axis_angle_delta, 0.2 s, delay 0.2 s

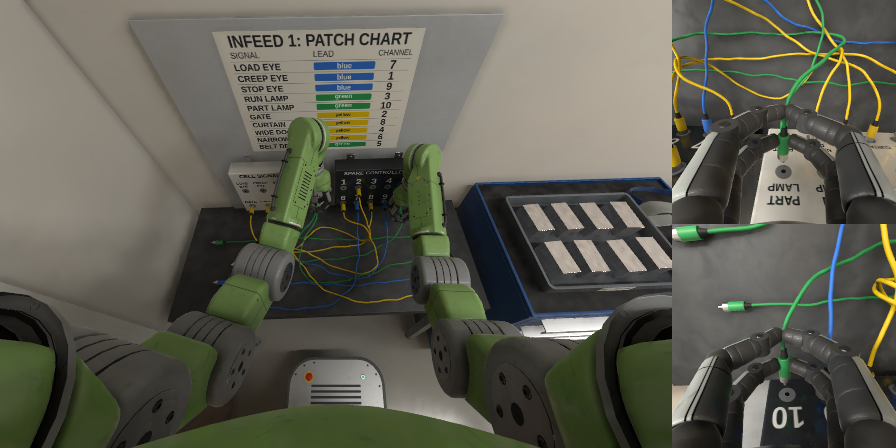R 589 -221 87, 0 0 -100, -2 100 0, 0, tips 19 -7 144, 18 5 143, -18 11 144, -18 -11 145. L 574 61 169, -1 1 -100, -6 100 1, 0, tips 19 6 143, 18 -4 142, -18 -11 145, -18 11 145. Base. Head 0 57. Camera 105 -2 797, 54 0 -84, 0 -100 0

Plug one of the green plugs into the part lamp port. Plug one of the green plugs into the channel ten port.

right position: 0.6 0.1 -0.2; rotation: 0.01 -0.38 0.92 0.8; thumb: 0.0 2.3 -1.4; index: 0.0 -3.1 -2.1; middle: 0.0 -3.8 -2.5; ring: 0.0 3.9 -2.5
left position: 0.7 0.1 -0.3; rotation: 0.05 -0.47 -0.88 0.8; thumb: -0.1 -2.1 -1.3; index: 0.0 2.9 -2.0; middle: 0.0 3.8 -2.5; ring: 0.0 -3.8 -2.5
base: 0.0 0.0 0.0
